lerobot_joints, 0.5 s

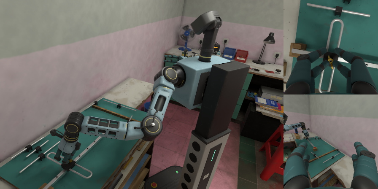R joints 4 50 -2 133 118 -51 34, 384 -79 369, 19 98 -7, 98 -18 12, 112, tips 19 -66 131, 19 66 131, -19 66 131, -19 -66 131. L joints -49 37 76 84 -119 82 -107, 114 735 107, 22 19 -96, 65 -76 0, 17, tips 19 16 131, 19 -17 131, -19 -11 129, -19 12 130. Torso joints 702. Base. Camera -584 862 804, 71 -53 -47, -56 -83 9
{"right_j1.pos": 3.7, "right_j2.pos": 50.4, "right_j3.pos": -2.3, "right_j4.pos": 133.2, "right_j5.pos": 118.4, "right_j6.pos": -50.6, "right_j7.pos": 34.1, "right_grip.pos": 100, "right_thumb_x.pos": 18.6, "right_thumb_y.pos": -65.8, "right_thumb_z.pos": 131.2, "right_index_x.pos": 18.6, "right_index_y.pos": 65.7, "right_index_z.pos": 131.2, "right_middle_x.pos": -18.6, "right_middle_y.pos": 65.7, "right_middle_z.pos": 131.2, "right_ring_x.pos": -18.6, "right_ring_y.pos": -65.7, "right_ring_z.pos": 131.2, "left_j1.pos": -48.6, "left_j2.pos": 37.0, "left_j3.pos": 75.8, "left_j4.pos": 83.6, "left_j5.pos": -118.8, "left_j6.pos": 81.9, "left_j7.pos": -107.0, "left_grip.pos": 15, "left_thumb_x.pos": 18.6, "left_thumb_y.pos": 16.1, "left_thumb_z.pos": 130.8, "left_index_x.pos": 18.6, "left_index_y.pos": -17.2, "left_index_z.pos": 131.3, "left_middle_x.pos": -18.6, "left_middle_y.pos": -11.2, "left_middle_z.pos": 128.7, "left_ring_x.pos": -18.6, "left_ring_y.pos": 12.3, "left_ring_z.pos": 129.5, "t1.pos": 701.7, "forward.pos": 0.0, "left.pos": 0.0, "turn_left.pos": 0.0}

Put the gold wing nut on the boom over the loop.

{"right_j1.pos": 3.8, "right_j2.pos": 50.4, "right_j3.pos": -2.2, "right_j4.pos": 133.3, "right_j5.pos": 118.4, "right_j6.pos": -50.6, "right_j7.pos": 34.2, "right_grip.pos": 100, "right_thumb_x.pos": 18.6, "right_thumb_y.pos": -65.8, "right_thumb_z.pos": 131.2, "right_index_x.pos": 18.6, "right_index_y.pos": 65.7, "right_index_z.pos": 131.2, "right_middle_x.pos": -18.6, "right_middle_y.pos": 65.7, "right_middle_z.pos": 131.2, "right_ring_x.pos": -18.6, "right_ring_y.pos": -65.7, "right_ring_z.pos": 131.2, "left_j1.pos": -50.3, "left_j2.pos": 51.2, "left_j3.pos": 68.4, "left_j4.pos": 71.3, "left_j5.pos": -116.0, "left_j6.pos": 92.5, "left_j7.pos": -144.0, "left_grip.pos": 16, "left_thumb_x.pos": 18.6, "left_thumb_y.pos": 17.1, "left_thumb_z.pos": 130.8, "left_index_x.pos": 18.6, "left_index_y.pos": -17.3, "left_index_z.pos": 131.2, "left_middle_x.pos": -18.6, "left_middle_y.pos": -15.2, "left_middle_z.pos": 130.1, "left_ring_x.pos": -18.6, "left_ring_y.pos": 15.7, "left_ring_z.pos": 130.5, "t1.pos": 701.1, "forward.pos": -0.1, "left.pos": 0.0, "turn_left.pos": 0.0}
